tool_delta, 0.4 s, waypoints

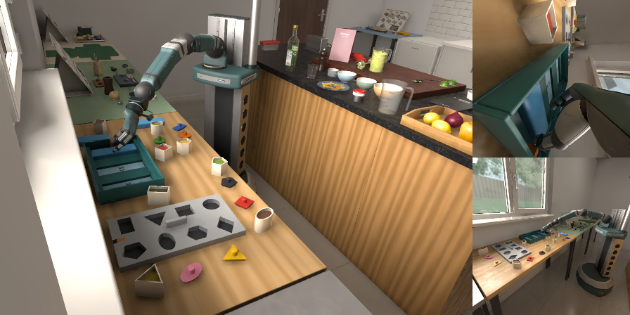R -418 592 1127, -66 70 -28, 38 -1 -92, 39, tips 15 10 125, 15 84 126, 6 44 74. Base. Camera 643, 3 48 88, 100 -5 0

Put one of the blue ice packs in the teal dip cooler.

R447449493506499505504t500497500i501502500m500500500 B500500500
